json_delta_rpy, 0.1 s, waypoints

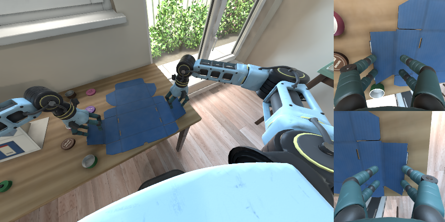R 461 -203 60, 0 13 -99, 0 -99 -13, 47, tips 19 -30 131, 19 33 131, -19 33 131, -19 -30 131. L 459 219 59, 0 -13 -99, 1 -99 13, 48, tips 19 30 131, 19 -34 131, -19 -35 131, -19 30 131. Base. Head -20 55. Camera 120 -25 536, 53 -20 -82, -35 -94 0

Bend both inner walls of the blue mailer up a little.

{"right": {"position": {"x": -0.2, "y": 25.0, "z": 19.6}, "rotation": {"roll": 0.9, "pitch": 0.3, "yaw": 0.7}, "grip": 0.26, "thumb": {"thumb_x": 0.0, "thumb_y": -0.2, "thumb_z": -0.3}, "index": {"index_x": 0.0, "index_y": -10.2, "index_z": -1.6}, "middle": {"middle_x": 0.0, "middle_y": -9.0, "middle_z": -1.5}, "ring": {"ring_x": 0.0, "ring_y": -0.7, "ring_z": -0.1}}, "left": {"position": {"x": 0.1, "y": -28.9, "z": 19.2}, "rotation": {"roll": -0.7, "pitch": -0.1, "yaw": -0.6}, "grip": 0.31, "thumb": {"thumb_x": 0.0, "thumb_y": 0.7, "thumb_z": -0.3}, "index": {"index_x": 0.0, "index_y": 13.4, "index_z": -2.1}, "middle": {"middle_x": 0.0, "middle_y": 13.4, "middle_z": -2.2}, "ring": {"ring_x": 0.0, "ring_y": 0.7, "ring_z": -0.1}}, "base": {"forward": -0.1, "left": 0.3, "turn_left": 0.0}}
